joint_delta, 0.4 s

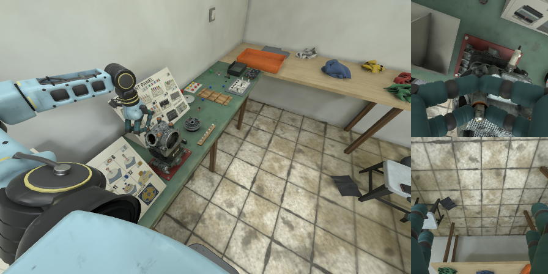R joints -13 92 31 128 90 -87 -51, 419 -341 1137, 34 0 -94, 0 100 0, 112, tips 19 -66 131, 19 66 131, -19 66 131, -19 -66 131. L joints 53 102 -60 111 95 -81 -151, 354 482 1021, 0 0 -100, 95 32 0, 0, tips 19 6 109, 19 -7 109, -19 -13 110, -19 13 109. Torso joints 768. Base. Head 31 49. Camera 118 40 1465, 56 34 -75, 52 -85 0

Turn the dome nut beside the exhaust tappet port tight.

R499502500499501502500500t500500500i500500500m500500500r500500500 L498490505490495493427500t500500500i500502499m500505497r500497498
